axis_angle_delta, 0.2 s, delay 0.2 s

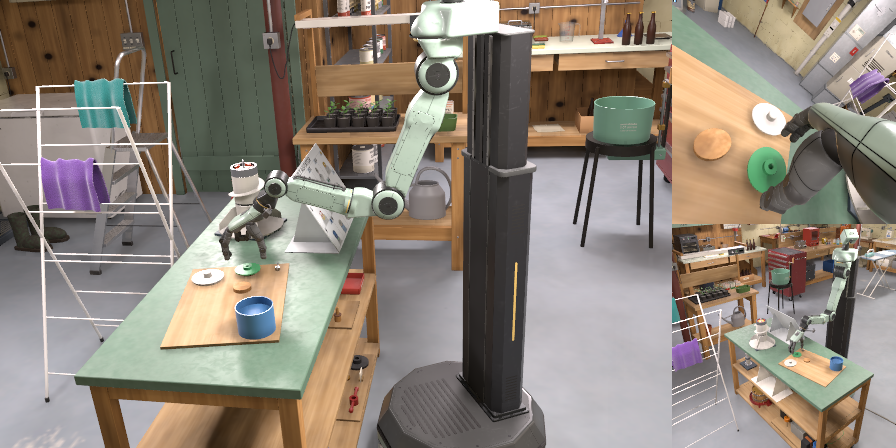R 651 -212 76, 0 -1 -100, 89 -45 0, 98, tips 19 -2 148, 31 114 150, 8 115 150, -13 48 80. Base. Camera 888 1737 982, -25 -89 -39, -95 30 -7

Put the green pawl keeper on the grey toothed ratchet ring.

position: -0.1 0.1 -1.9; rotation: 0.92 -0.34 -0.19 0.2; gripper: 9.8; middle: 0.0 0.0 0.0; ring: 0.0 0.0 0.0
base: 0.0 0.0 0.0
